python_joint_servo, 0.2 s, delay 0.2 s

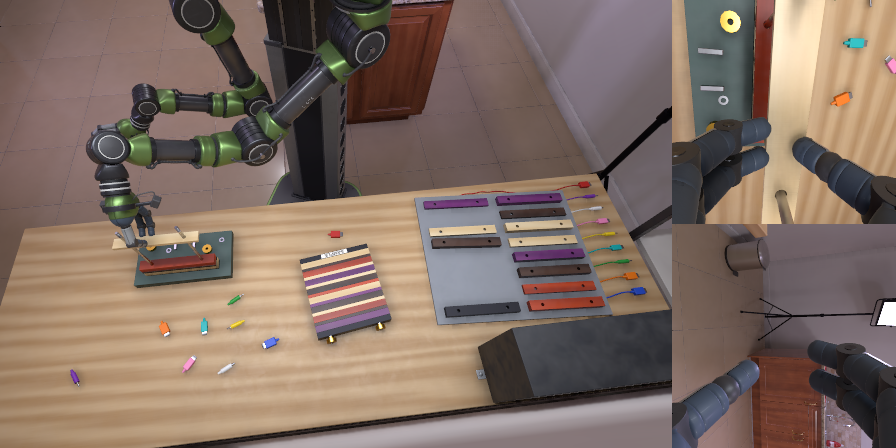R joints 50 -20 135 0 -80 0, 359 -552 967, 62 -74 -26, 17 -20 97, 34, tips 0 -26 146, 12 25 146, -12 25 146. L joints -43 50 72 133 94 51, 642 -155 1085, 19 10 -98, 89 41 21, 15, tips 0 15 142, 12 -18 146, -12 -17 146. Torso joints 608. Base. Camera 878 432 1923, -45 -15 -88, -32 95 0
right.servo_j([0.874, -0.349, 2.356, 0.001, -1.395, -0.005])
right.gripper.move(0.034)
right.move_thumb(0.000, -0.026, 0.146)
right.move_index(0.012, 0.025, 0.146)
right.move_middle(-0.012, 0.025, 0.146)
left.servo_j([-0.752, 0.875, 1.261, 2.313, 1.649, 0.896])
left.gripper.move(0.015)
left.move_thumb(0.000, 0.015, 0.142)
left.move_index(0.012, -0.018, 0.146)
left.move_middle(-0.012, -0.017, 0.146)
torso.move(0.608)
base.move(0.000, 0.000, 0.000)

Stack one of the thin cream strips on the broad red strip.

right.move_thumb(0.000, -0.026, 0.145)
right.move_index(0.012, 0.024, 0.146)
right.move_middle(-0.012, 0.024, 0.146)
left.servo_j([-0.751, 0.783, 1.195, 2.316, 1.540, 1.012])
left.gripper.move(0.000)
left.move_thumb(0.000, -0.013, 0.125)
left.move_index(0.012, 0.001, 0.138)
left.move_middle(-0.012, 0.001, 0.138)
